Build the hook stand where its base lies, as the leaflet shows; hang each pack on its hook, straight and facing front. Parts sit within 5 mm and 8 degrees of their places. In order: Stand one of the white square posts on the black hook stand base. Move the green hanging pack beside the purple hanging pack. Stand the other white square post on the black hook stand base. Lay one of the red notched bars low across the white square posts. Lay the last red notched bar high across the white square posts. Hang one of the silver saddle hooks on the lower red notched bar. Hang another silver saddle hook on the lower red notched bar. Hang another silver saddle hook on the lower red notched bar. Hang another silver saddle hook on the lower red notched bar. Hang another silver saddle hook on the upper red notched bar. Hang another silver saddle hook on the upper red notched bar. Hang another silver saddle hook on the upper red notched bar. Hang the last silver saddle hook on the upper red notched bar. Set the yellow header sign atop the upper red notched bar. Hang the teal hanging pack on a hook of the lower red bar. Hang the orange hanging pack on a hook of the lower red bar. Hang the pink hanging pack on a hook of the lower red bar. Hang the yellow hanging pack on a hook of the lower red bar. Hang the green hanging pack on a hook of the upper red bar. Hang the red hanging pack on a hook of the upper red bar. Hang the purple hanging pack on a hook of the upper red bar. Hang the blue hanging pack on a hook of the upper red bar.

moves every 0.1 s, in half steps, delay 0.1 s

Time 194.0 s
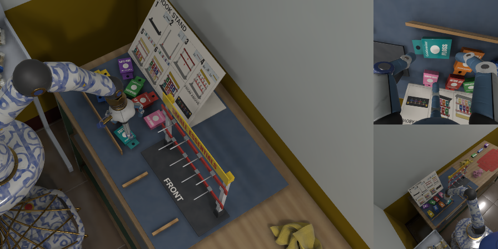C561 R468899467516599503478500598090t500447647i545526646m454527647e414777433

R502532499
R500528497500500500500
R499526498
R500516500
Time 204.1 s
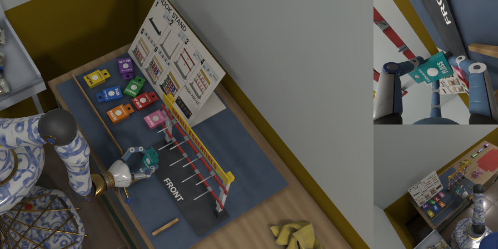C561 R487893427579529554439547564057t500464647i531518646m468519646e430794407

R505502504498498501500
R512502509497496500500
R517502512499496498500e502504499
R517504512500496500500
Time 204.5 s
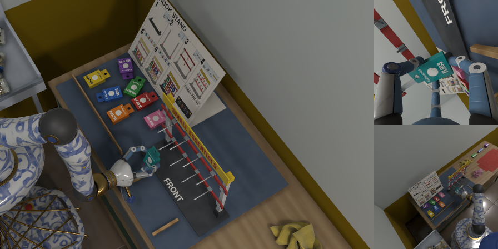C561 R488893429578530555438548562057t500464647i531518646m467519646e431794407

R519502511
R519500515
R524502517m507496498
R524504517
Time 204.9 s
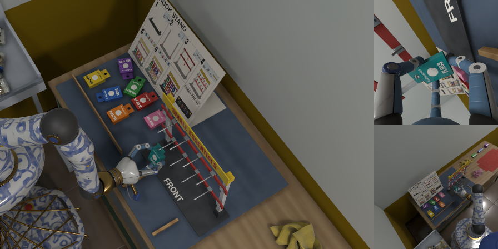C561 R493893432577530556437548561057t500464647i531518646m467519646e431795408

R521504514
R514504512m505496499
R508502507
hold
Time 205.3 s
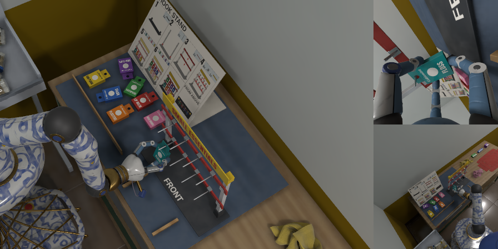C561 R497894435577530556437548561057t500464647i531518646m468519646e432797410

hold
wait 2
R500502500t500502500i498499500m503498500
R502504499t500499500i499500500m501500500
R500504500i501501500m499500500
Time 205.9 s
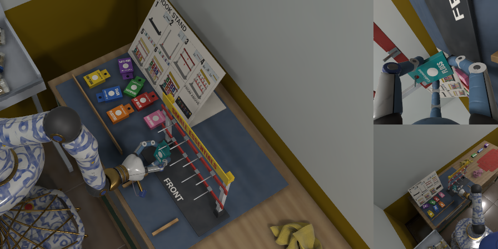C561 R497895435577530556437548561058t500464647i531518646m467519647e433797410

R500504500t500498500i502501500m499501500
Rt500498500i503502500m498501500
Rt500498500i503502500m498501500
Rt500498500
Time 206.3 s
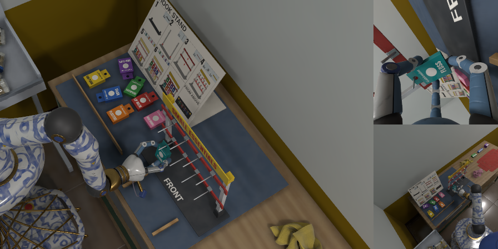C561 R497895435577530556437548561062t500461647i533519646m466520647e433798410

Rt500498500i502501500m499500500
hold
hold
Ri501500500
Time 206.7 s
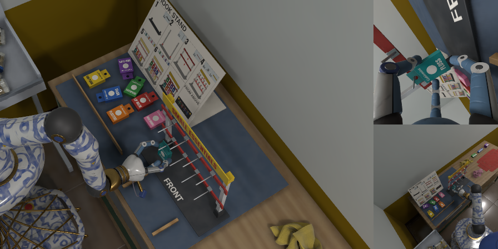C561 R497895435577530556437548561065t500459647i535521646m465521647e433798410

R499500498
R488496491
R474490482
R467486477497500502500
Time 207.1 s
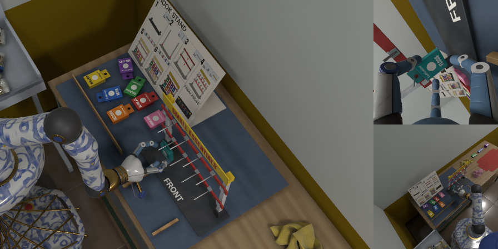C561 R495895433577530556437548561066t500459647i535521646m465520647e433797410

R464486480495500506500t500499500i501500500m499501500
R466486496489504511500
R467488513480506520500
R465490537472510529500
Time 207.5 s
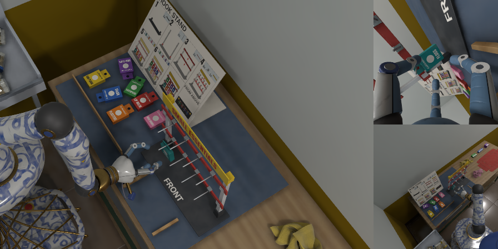C561 R488892431576538552435547560067t500458647i536521646m464521647e428791410

R460490559467514536500
R455494576465516537500
R454496584467516539500
R456500587471512541500
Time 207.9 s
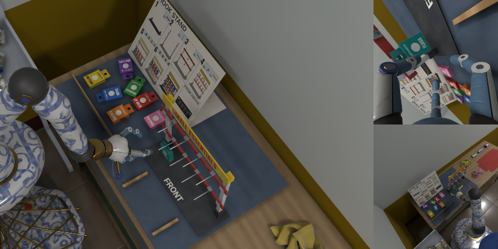C561 R479892443568566533430544556068t500458647i536521646m464521647e413775425

R456502593473510544500
R455504596476506547500
R454508597478502550500
R457514592477498551500e522518526
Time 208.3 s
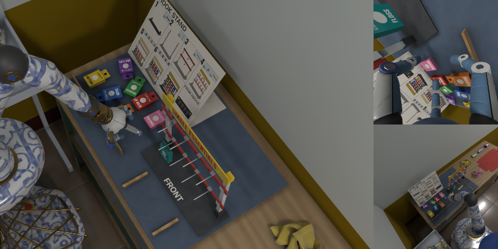C561 R469893462544589515421530554068t500458647i536521646m464521647e400769437

R461518586478496553500e542532531
R464520581479494552500
R469522567481492548500
R477522551482494542500
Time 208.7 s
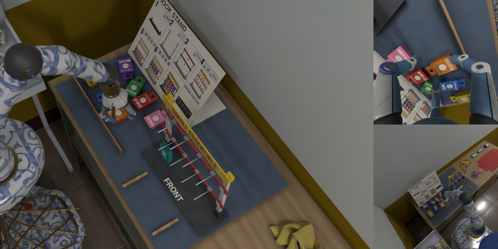C561 R460897479509600500413507548068t500458647i536521646m464521647e406775444

R484522535484496535500
R491516517490498523500
hold
hold
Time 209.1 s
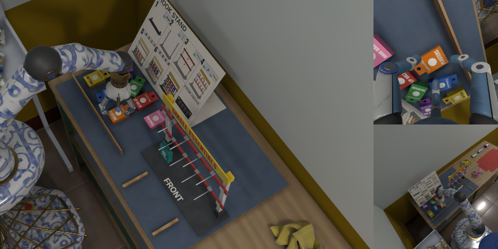C561 R456900486487599491411493546068t500458647i536521646m464521647e416786451

hold
hold
hold
R502518499
R502536499
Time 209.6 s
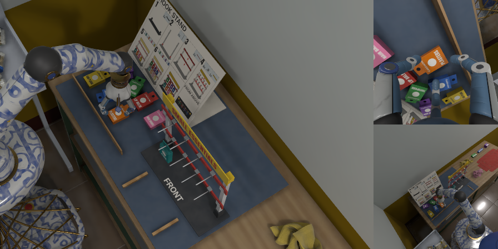C561 R456900485488599491412493546068t500458647i536521646m464521647e416786451

R502538499
R500528497
R499522498
R500520500
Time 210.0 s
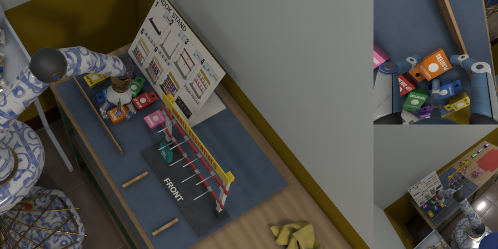C561 R456907485487599491412493546068t500458647i536521646m464521647e419790452

R504512502
R505504504502498499500
R504500502505498491500
R500500500511500484500
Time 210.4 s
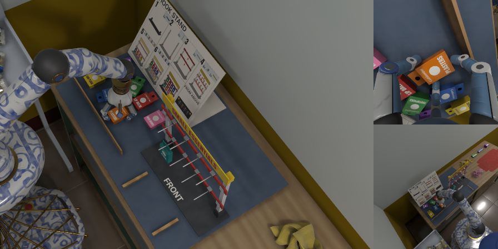C561 R457910485488599491411493546068t500458647i536521646m464521647e420792453

R499500498512500480500m499499500
R498500497512500483500
R497498500509500488500
hold
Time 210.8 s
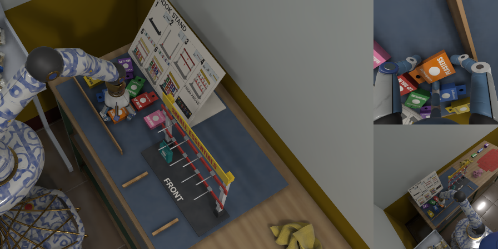C561 R457910486500600499411500545068t500458647i536521646m464521646e417787451

R500500500
hold
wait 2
Rt500505500i496498500m504498500
hold
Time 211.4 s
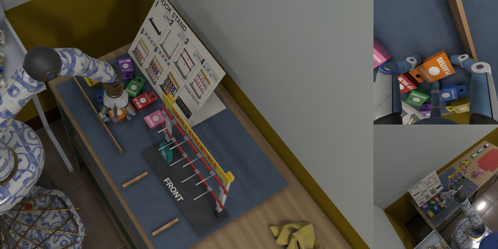C561 R457910486502600501411502545068t500458647i536521646m463521646e416786451

Rt500505500i496498500m504498500
Rt500506500i496498500m504498500
Rt500503499i498499499m503499499
Rt500505499i494497499m506496499
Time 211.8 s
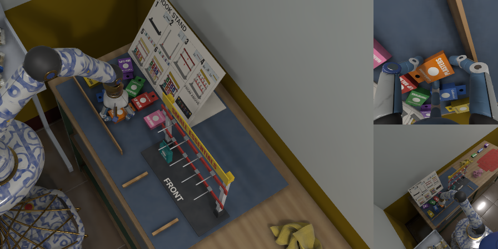C561 R457910486502600501411502545060t500464647i533519647m467519647e416786451

hold
Rt500504499
hold
hold
R500478497500500497500
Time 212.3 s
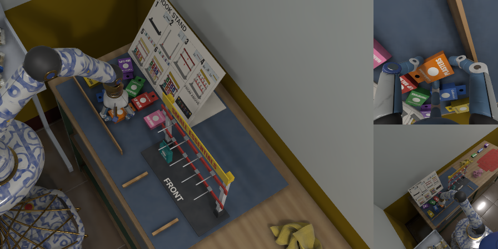C561 R457910486502600501411502545058t500464647i532519646m467519647e416786451

R502456493502500493500
R506446482506498485500
R514448466509496475500
R525448440512492463500
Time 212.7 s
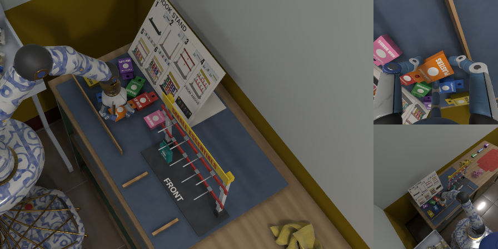C561 R459902483510599504411508544058t500464647i532519646m467519647e411780448

R533448419513488452500
R538454402515488451500
R542460394516488452500
R547470388518488455500
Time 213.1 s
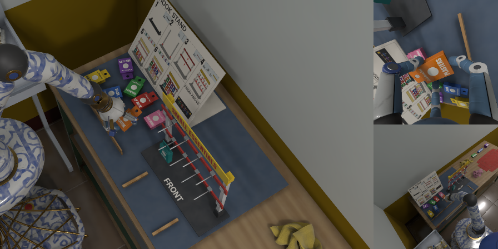C561 R466891465541590516414533539058t500464647i532519646m467519647e399769439

R547478388521490458500e521498433
R549486383526492462500e545514424
R550492382530494464500e565532421
R551502387537496466500
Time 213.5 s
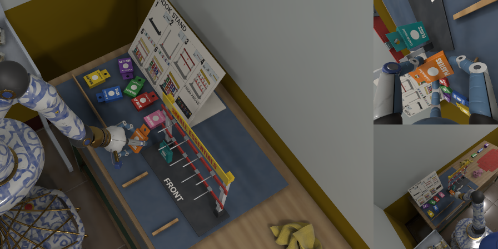C561 R477887441563570533423550540058t500464647i532519646m467519647e402768425

R554510390543498467500
R554518400543502471500
R553522415540504476500
R551522442531504481500
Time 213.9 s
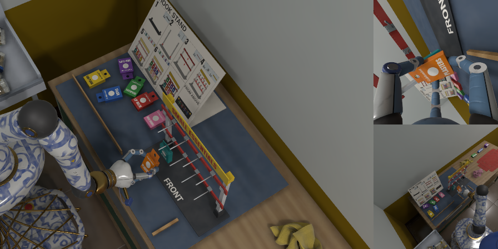C561 R488889420575543550434552555058t500464647i532519646m467519647e420782406

R545520467521504488500
R529512488511504494500
R514504495
R504500499502502499500
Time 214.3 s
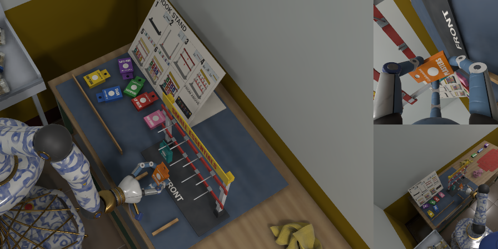C561 R496892413579530553439548563058t500464647i532519646m467519647e428795396

hold
hold
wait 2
R506502505500496500500
R513504507502494499500
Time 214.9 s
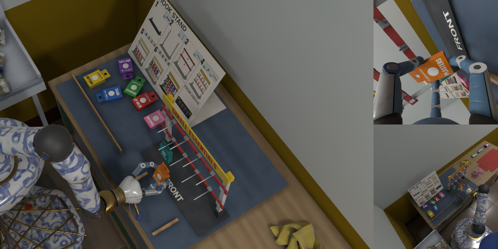C561 R496892413579530553440548564058t500464647i532519646m467519647e429796395

R516504511
R517504512502498499500
R519502515
R521502514
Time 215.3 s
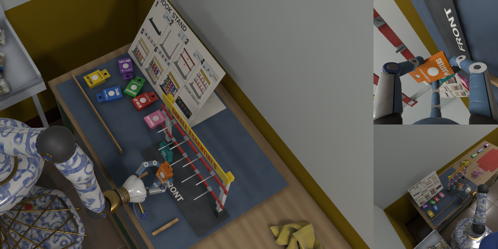C561 R499893415578529556438548562058t500464647i532519646m467519647e430798396

R524502514i496497499
R522502516500500500500
R521504514
R517504512
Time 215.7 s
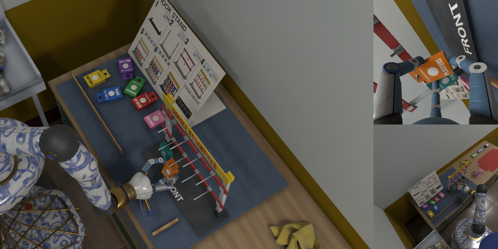C561 R504893418578528556438548562058t500464647i532519646m467519647e432799398

hold
R502500503
R500500500
hold
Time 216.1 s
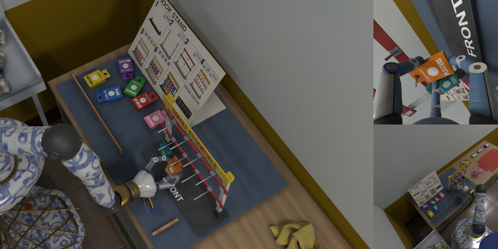C561 R507894420578528556438548562058t500464647i532518646m467519647e433800399

hold
R500502500t500502499i498498499m503498499
Rt500501500i499500500m501500500
R500504500t500499500i501501500m499501500
Rt500498500i502501500m498501500
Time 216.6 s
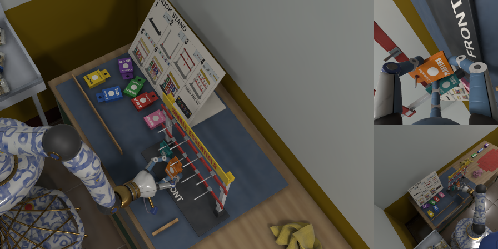C561 R507894420578528556438548562059t500463647i532519646m467519647e433801399

R500504500t500498500i503501500m498501500
Rt500497500i503501500m498501500
hold
Ri501501500
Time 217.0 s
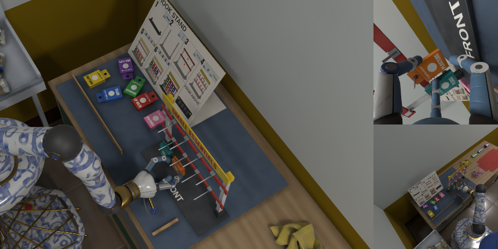C561 R507895420578528556438548562064t500460647i535520646m465521647e433801399

hold
hold
hold
R483492488
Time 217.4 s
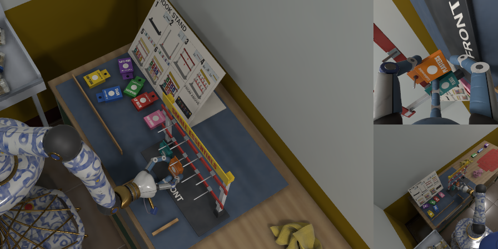C561 R507895420578528556438548562066t500459647i535520646m464521647e433801399

R467488477t500499500i501501500
R462486477502500506500
R463490488504502515500
R460494511508506529500t500499500
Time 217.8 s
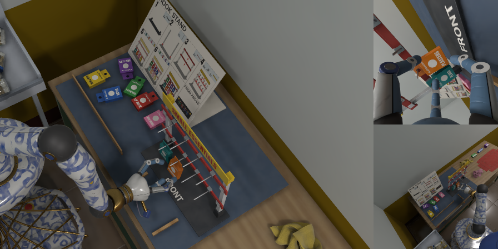C561 R500893416577530556437545563067t500459647i536521646m464521647e431798397

R457498536512510544500
R453504567515518555500
R453508590515526562500
R459510603514534563500
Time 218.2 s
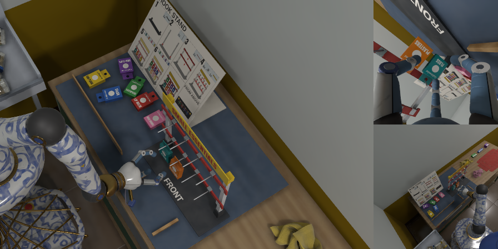C561 R491894426570550552434517573068t500458647i536521646m464521647e424787403

R465510608512542561500
R476510605511550560500
R487508597510556555500
R496506589509562554500
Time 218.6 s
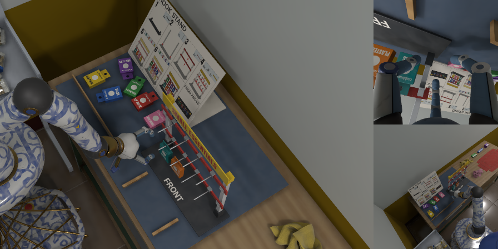C561 R484897448557573536462484591068t500458647i536521646m464521647e416777419

R504506586509564551500
R510506578508566549500
R515508572505568549500
R518506565504568548500
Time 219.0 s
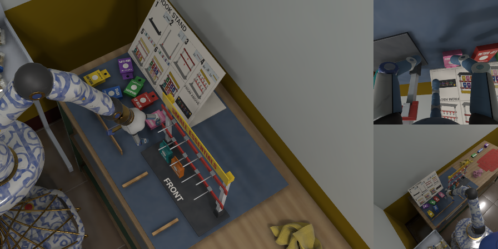C561 R485898465540590519517473595068t500458647i536521646m464521647e415777430

R518506559502568544500
R520504548498564540500
R521504540495560536500
R518504529495552529500
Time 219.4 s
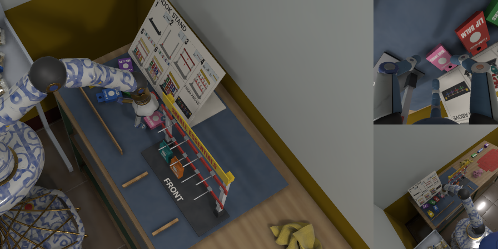C561 R488899477515599505566486574068t500458647i536521646m464521647e421786442

R513504520493544523500
R507502509495526514500
hold
hold
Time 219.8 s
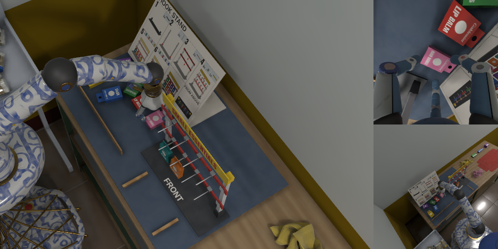C561 R490900480501600500584499554068t500458647i536521646m464521647e426797449

hold
R500500500
hold
hold
R500516500
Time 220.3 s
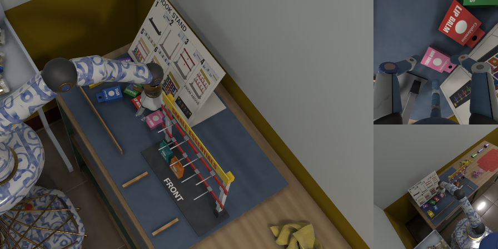C561 R490900480502600500584499554068t500458647i536521646m464521647e426797449

R500530497
R500534497
R500530497
R500528500
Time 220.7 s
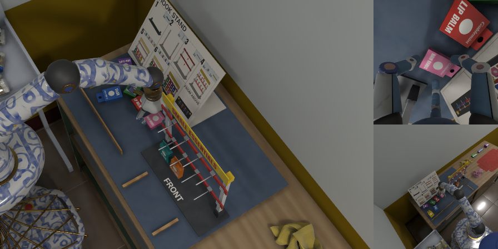C561 R490906480502600500584499554068t500458647i536521646m464521647e428799449

R500524500
R500514500
hold
R500500500
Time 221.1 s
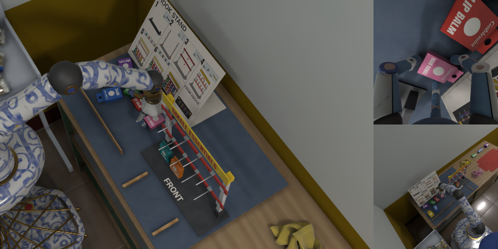C561 R491910480502600500584499554068t500458647i536521646m464521647e429802450

Rt500503500i498499500m503498500
Rt500505500i496497500m504497500
Rt500505500m504497500
Rt500505500i496498500m505497500
Rt500501500i499500500m501500500
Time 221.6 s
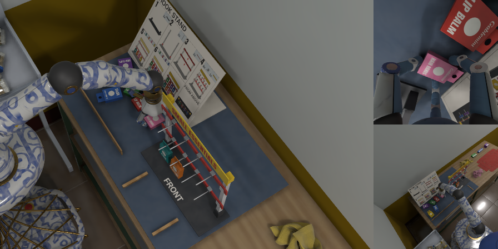C561 R490910480502600500584499554060t500462647i533519646m467518647e429802450

Rt500504499i495498499m505497499
Rt500504499i494496499m506497498
Rt500505499i493496499m507496498
hold
hold
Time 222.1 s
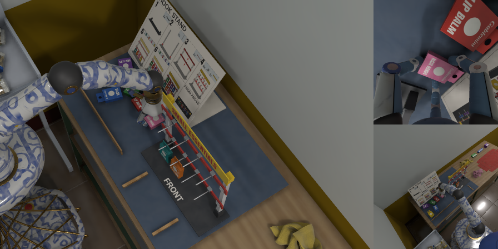C561 R490910480502600500584498554057t500464647i533518647m468518646e429802450

hold
R499478498502500499500
R495458496504500495500
R487458487503498488500
R482468476502494480500
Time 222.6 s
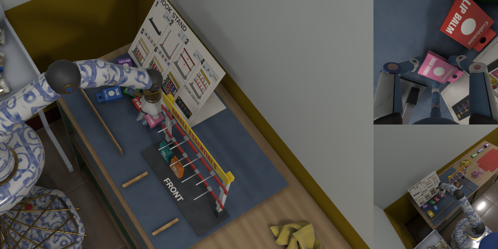C561 R490906479504600501584496555057t500464647i532518647m468518646e427798449

R472478461499490470500
R461484444497486464500
R457486425496482460500
R460488407498480458500
